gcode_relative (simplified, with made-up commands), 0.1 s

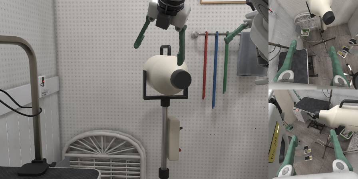R 342 -57 1365, 7 80 -60, 100 -9 0, 124. L 341 445 1317, 58 -37 -73, -78 -52 -35, 124. Camera -185 997 1321, 75 -65 -15, -65 -76 0

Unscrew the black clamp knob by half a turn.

T2 G91 G1 X12.8 Y4.8 Z-17.0
